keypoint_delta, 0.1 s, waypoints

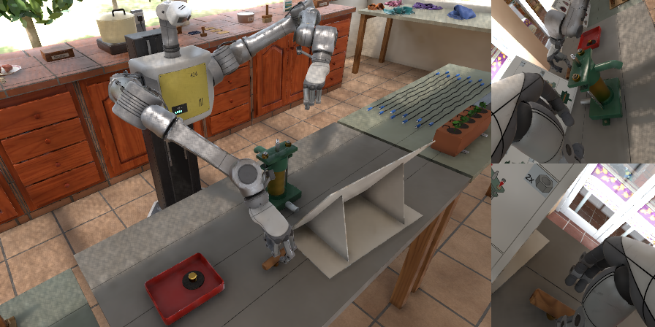R 66 703 603, -1 100 0, 65 1 -76, 41, tips 14 22 135, 25 80 136, 7 80 135, -11 44 71. L 208 500 1064, 0 100 0, 34 0 94, 13, tips 16 -30 123, 18 -72 124, 7 -47 80, -11 -44 71. Base. Camera 765, -2 57 82, 100 3 0

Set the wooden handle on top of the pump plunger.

R498524501500501498501500499t500500500r500500499 L501500500498500496501500504t500500500i500500500m500500499r500500500
